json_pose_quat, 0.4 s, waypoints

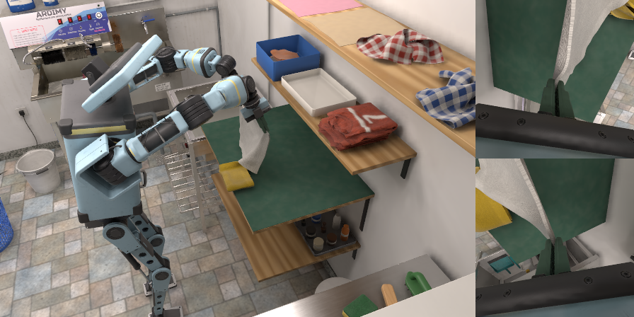R 615 -105 1151, 33 -27 -91, 94 2 33, 3. L 598 162 1133, 30 0 -95, -95 1 -30, 3. Base. Camera 152 -1346 2092, 20 74 -64, 95 -30 -5
{"right": {"position": [0.615, -0.105, 1.151], "rotation": [0.215, 0.699, 0.682, 0.025], "gripper": 0.003}, "left": {"position": [0.598, 0.162, 1.133], "rotation": [0.107, -0.694, 0.704, -0.108], "gripper": 0.003}, "base": [0.000, 0.000, 0.000]}

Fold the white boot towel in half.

{"right": {"position": [0.639, -0.105, 1.143], "rotation": [0.257, 0.690, 0.676, 0.029]}, "left": {"position": [0.614, 0.162, 1.128], "rotation": [0.123, -0.689, 0.703, -0.128], "gripper": 0.000}}
